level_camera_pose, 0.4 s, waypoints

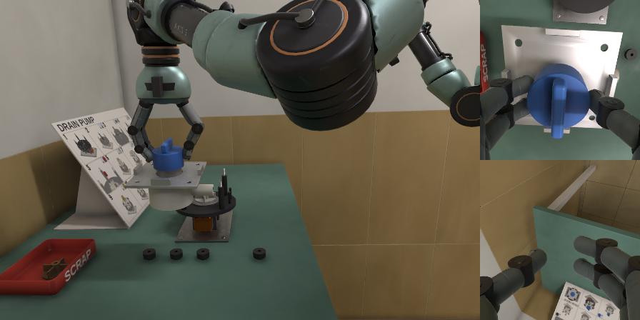R 350 38 1032, -37 84 40, 4 44 -90, 24, tips 0 -21 145, 12 20 146, -12 20 146. L -131 121 559, -3 100 9, 100 4 -3, 46, tips 0 32 145, 12 -31 147, -12 -31 146. Base. Camera 349, -1 24 97, 100 3 0
R587509508463584540504544410024t500500500i500500500m500500500 L467530390497600509600504497046t500500500i500500500m500500500 B500500500

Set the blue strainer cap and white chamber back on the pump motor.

R588509508463584540504544410024t500499500 L477527426494598517600507497031t500468488i500526492m500526492
